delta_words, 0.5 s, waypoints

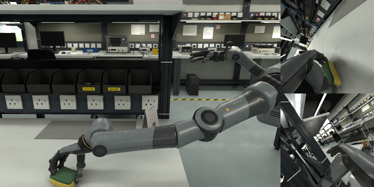R 358 182 1286, -89 29 -36, -41 -14 90, 96, tips 17 -13 122, 29 106 124, 6 107 125, -18 107 121. L -262 502 620, -25 92 -30, 89 10 -45, 72, tips 16 -1 123, 27 -89 125, 6 -90 125, -16 -82 121. Camera 526, 0 30 95, 100 0 0

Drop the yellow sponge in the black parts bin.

R right 0 L right 14 down 2 away 29 tipaway 0 close 15t501494501i500503500m500503500r500500500
